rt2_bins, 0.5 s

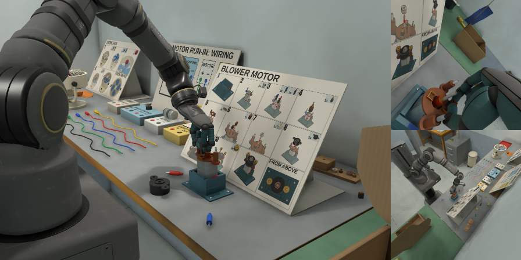R 454 125 100, -3 -7 -100, -9 -99 7, 0, tips 15 30 90, 16 46 92, 5 38 53. Base. Camera -30 -522 411, 56 77 -30, 81 -58 -1

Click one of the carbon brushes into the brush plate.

0 128 128 120 128 128 128 255 128 128 128 128 128 128 128 128 128 128 128 128
